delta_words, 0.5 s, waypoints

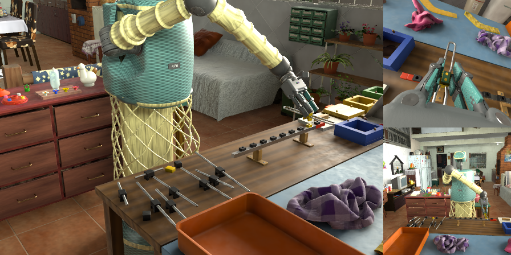R 476 558 1600, 46 65 -61, -80 0 -60, 21. Base. Camera 706, 0 37 93, 100 0 0

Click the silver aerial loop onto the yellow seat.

R right 12 down 10 away 11 tipaway 0 close 12 B500500500
